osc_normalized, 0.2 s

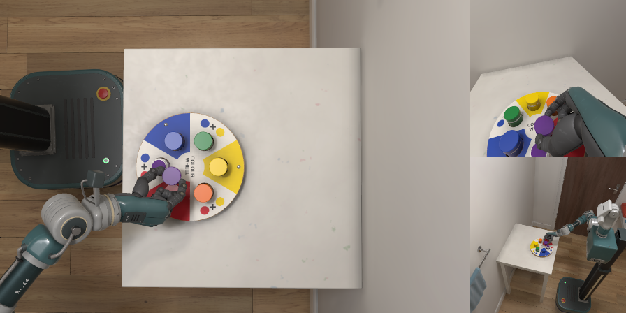R 435 -176 77, 35 56 -75, 84 -54 -1, 21, tips 15 21 124, 15 69 125, 6 45 63, -10 43 56, -22 42 51. Camera 589 -172 1052, -2 3 -100, 100 -4 -3

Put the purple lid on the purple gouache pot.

[-0.110, 0.085, -0.019, -0.002, -0.001, 0.074, 0.88, 0.000, -0.013, 0.000, 0.000, 0.017, 0.005, 0.000, 0.001, 0.013, 0.001, -0.008, 0.014, 0.002, -0.006, 0.009]
